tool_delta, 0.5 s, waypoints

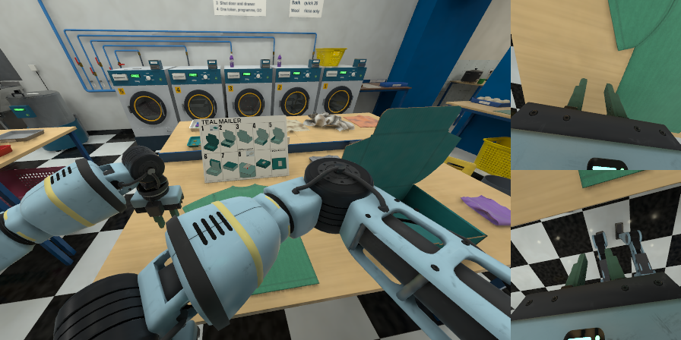R -135 418 43, -1 100 0, 99 1 15, 33. L -258 420 330, 0 100 0, 99 0 15, 33. Base. Head -8 35. Camera 522, 0 57 82, 100 0 0

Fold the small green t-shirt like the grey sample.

R503500501500499500500 L502500502500500500500 B614481506 E500501
